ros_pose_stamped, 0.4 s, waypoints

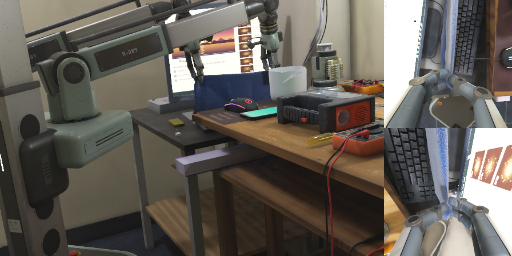R 622 -610 829, 34 6 -94, 75 59 31, 0, tips 0 -8 144, 12 7 147, -12 8 146. L 460 -395 840, 11 -13 -99, -79 -61 -1, 0, tips 0 9 145, 12 -5 147, -12 -7 145. Camera -969 -948 1033, 90 38 -23, 36 -93 -10
right_pose: {position: {x: 0.6223, y: -0.6096, z: 0.8289}, orientation: {x: 0.443, y: 0.879, z: 0.103, w: 0.142}}
right_gripper: {position: 0.0000}
right_thumb: {thumb_x: 0.0000, thumb_y: -0.0077, thumb_z: 0.1444}
right_index: {index_x: 0.0115, index_y: 0.0073, index_z: 0.1465}
right_middle: {middle_x: -0.0115, middle_y: 0.0076, middle_z: 0.1464}
left_pose: {position: {x: 0.4604, y: -0.3950, z: 0.8404}, orientation: {x: 0.895, y: -0.439, z: 0.078, w: 0.034}}
left_gripper: {position: 0.0000}
left_thumb: {thumb_x: 0.0000, thumb_y: 0.0088, thumb_z: 0.1453}
left_index: {index_x: 0.0115, index_y: -0.0053, index_z: 0.1467}
left_middle: {middle_x: -0.0115, middle_y: -0.0074, middle_z: 0.1446}

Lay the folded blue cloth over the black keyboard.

right_pose: {position: {x: 0.6291, y: -0.6047, z: 0.8229}, orientation: {x: 0.442, y: 0.874, z: 0.125, w: 0.157}}
right_thumb: {thumb_x: 0.0000, thumb_y: 0.0109, thumb_z: 0.1338}
right_index: {index_x: 0.0115, index_y: -0.0079, index_z: 0.1393}
right_middle: {middle_x: -0.0115, middle_y: -0.0079, middle_z: 0.1390}
left_pose: {position: {x: 0.4672, y: -0.3901, z: 0.8384}, orientation: {x: 0.894, y: -0.439, z: 0.082, w: 0.027}}
left_thumb: {thumb_x: 0.0000, thumb_y: -0.0124, thumb_z: 0.1334}
left_index: {index_x: 0.0115, index_y: 0.0118, index_z: 0.1381}
left_middle: {middle_x: -0.0115, middle_y: 0.0038, middle_z: 0.1396}
